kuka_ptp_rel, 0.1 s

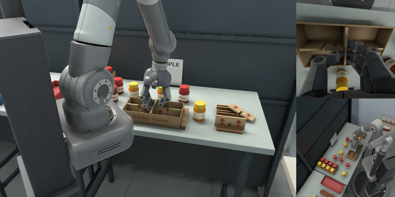R joints -19 18 2 133 1 37 -130, 395 157 58, -8 8 -99, -67 74 11, 8, tips 0 -18 176, 30 13 178, 0 14 178, -30 14 178. Torso joints 766. Camera -133 -603 591, 48 74 -48, 83 -55 -1

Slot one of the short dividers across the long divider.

PTP_REL {A1 -0.02, A2 -1.15, A3 -0.02, A4 -0.08, A5 -0.64, A6 1.40, A7 -0.03}
GRIP(23.8)
SET_thumb({thumb_x 0.0, thumb_y -1.0, thumb_z 0.0})
SET_index({index_x 0.0, index_y 1.1, index_z -0.1})
SET_middle({middle_x 0.0, middle_y 1.0, middle_z 0.0})
SET_ring({ring_x 0.0, ring_y 1.0, ring_z 0.0})
